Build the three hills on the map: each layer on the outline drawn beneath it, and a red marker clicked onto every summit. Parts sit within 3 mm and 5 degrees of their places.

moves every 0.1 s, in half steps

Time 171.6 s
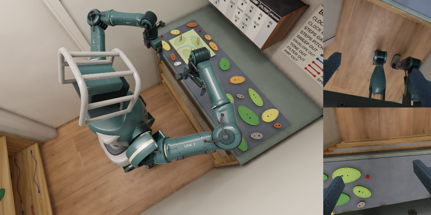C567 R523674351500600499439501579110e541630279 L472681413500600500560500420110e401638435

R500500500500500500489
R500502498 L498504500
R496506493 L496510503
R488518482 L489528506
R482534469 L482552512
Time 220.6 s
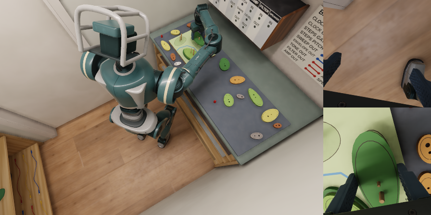C567 R543724481499600503592500540062e550659405 L370857423500600500593500464110e361727422

R500510500
R500510500
R500510500
R500510500
R500510500
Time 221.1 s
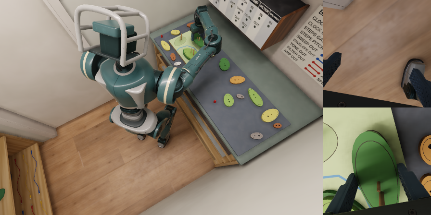C567 R543726481499600503592500540062e550661405 L370857423500600500593500464110e361727422

R500512500
R500512500
R500510500
R500510500500500498500
R500510500
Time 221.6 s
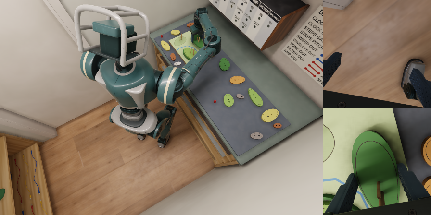C567 R543730481500600503592499540062e550662405 L370857423500600500593500464110e361727422

R500510500
R500510500
R500510500
R500510500
R500510500
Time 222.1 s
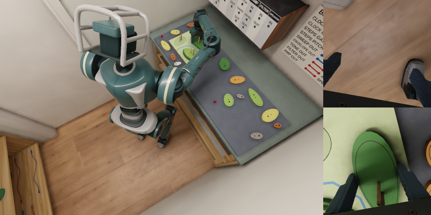C567 R543732481500600503592499540062e549664406 L370857423500600500593500464110e361727422

R500510500
hold
R500502500
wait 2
R500500500500500500510
R500500500500500500509
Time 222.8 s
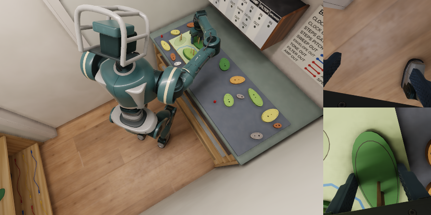C567 R543734481500600503592499540066e549664406 L370857423500600500593500464110e361727422

hold
hold
R500498500
R500494500
R500480500
R500462500
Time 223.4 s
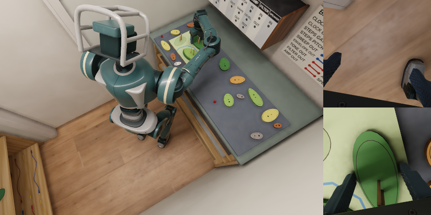C567 R543732481500600503592499540071e549663406 L370857423500600500593500464110e361727422

R502444498500502500500
R506430491500506500500e510458488
R521426473500520500500
R538430447498542500500
R556444422498560500500
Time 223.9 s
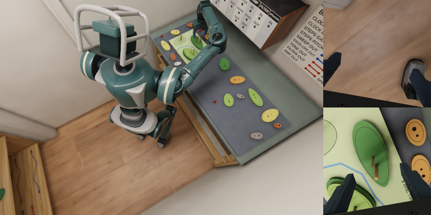C567 R547714475501600503597499524071e555653399 L370857423500600500593500464110e361727422

R570460402498576500500
R580478390498586502500
R582492388498588502500
R581502386498588500500
R579506386498586500500e535506391
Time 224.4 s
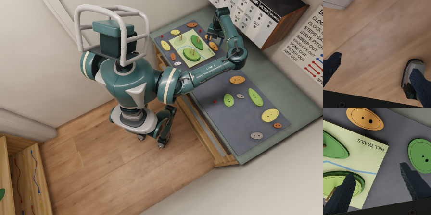C567 R568708446502600502586499448071e571650370 L370857423500600500593500464110e361727422

R581512386498588500500
R580518388498588500500
R580524388498588502500
R581526386498588502500
R580526388498586500500
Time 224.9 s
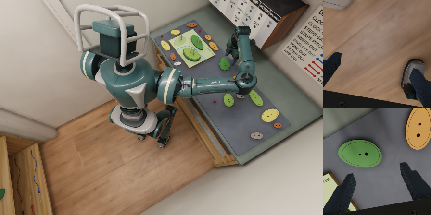C567 R590713415502600500519500402071e576657341 L370857423500600500593500464110e361727422

R580526388498588500500
R580526388500588500500
R580526388500588500500
R580526388500586500500
R578526391500584500500
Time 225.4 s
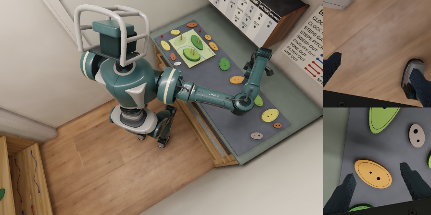C567 R611720384501600499440500420071e572666320 L370857423500600500593500464110e361727422

R572524400500578500500e483522467
R560520415500568500500e492518479
R545514438500550500500e493510487
R526508466500526500500
R511504485500512500500
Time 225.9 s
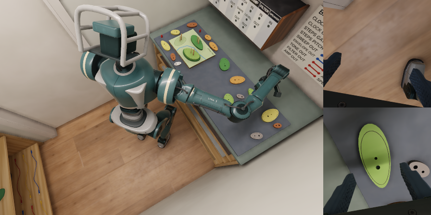C567 R626724364500600500407500463071e569669314 L370857423500600500593500464110e361727422

hold
hold
hold
R500504498
R501512496
R502526491498498500500
